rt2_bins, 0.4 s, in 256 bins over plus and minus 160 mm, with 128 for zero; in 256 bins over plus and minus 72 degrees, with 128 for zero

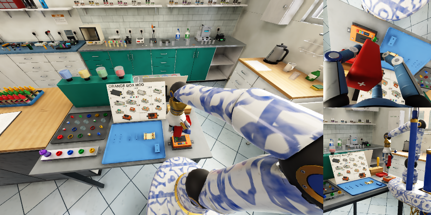R 315 53 219, -1 1 -100, 17 99 1, 24, tips 0 -47 146, 4 5 145, -5 4 145. Base. Camera 19 144 716, 68 -6 -73, -9 -100 0

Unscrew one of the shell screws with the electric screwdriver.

0 127 127 124 128 127 130 186 128 128 128 128 128 128 128 128 128 128 128 128
